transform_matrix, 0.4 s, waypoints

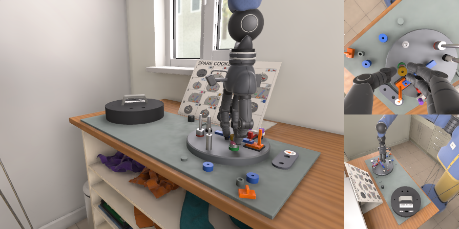R 746 -306 78, 1 4 -100, 39 92 4, 23, tips 0 -24 177, 15 22 179, -15 22 178. Base. Camera 362 -701 278, 43 86 -27, 89 -45 -1
matrix: -0.920 0.392 0.014 0.746 0.393 0.919 0.035 -0.306 0.001 0.038 -0.999 0.078; gripper: 0.023; thumb: 0.000 -0.024 0.177; index: 0.015 0.022 0.179; middle: -0.015 0.022 0.178
base: 0.000 0.000 0.000

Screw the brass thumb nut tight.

matrix: -0.938 -0.346 -0.011 0.747 -0.346 0.938 0.034 -0.306 -0.002 0.036 -0.999 0.079; index: 0.015 0.023 0.179
